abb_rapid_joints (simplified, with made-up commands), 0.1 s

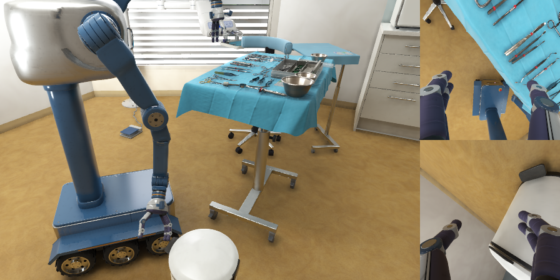R joints 32 -2 37 -74 -55 57, 162 -382 317, -27 -77 -58, 84 10 -53, 101, tips 0 -60 147, 12 58 148, -12 59 148. L joints 141 5 73 7 -63 87, 643 222 962, 8 -17 -98, 5 -98 18, 126, tips 0 75 145, 12 -74 147, -12 -74 147. Torso joints 603. Camera 154 -1164 1186, 26 83 -49, 95 -30 0
T_ROB_R: MoveAbsJ [31.7,-2.3,36.7,-74.1,-54.8,57.3], v10, fine, tool0;
T_ROB_R: g_MoveTo 101.5;
T_ROB_R: Set_thumb [0.0,-60.1,146.6];
T_ROB_R: Set_index [11.5,57.7,147.7];
T_ROB_R: Set_middle [-11.5,59.1,148.1];
T_ROB_L: MoveAbsJ [140.8,4.8,72.7,7.3,-63.1,87.0], v10, fine, tool0;
T_ROB_L: g_MoveTo 126.1;
T_ROB_L: Set_thumb [0.0,75.2,145.4];
T_ROB_L: Set_index [11.5,-74.1,146.5];
T_ROB_L: Set_middle [-11.5,-74.1,146.5];
Set_torso [603.0];

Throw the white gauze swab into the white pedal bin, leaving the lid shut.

T_ROB_R: MoveAbsJ [30.4,-3.2,37.3,-74.9,-55.0,59.8], v150, fine, tool0;
T_ROB_R: g_MoveTo 124.6;
T_ROB_R: Set_thumb [0.0,-72.1,146.5];
T_ROB_R: Set_index [11.5,71.4,147.0];
T_ROB_R: Set_middle [-11.5,71.4,147.2];
T_ROB_L: MoveAbsJ [140.7,4.8,72.6,7.3,-63.2,87.0], v10, fine, tool0;
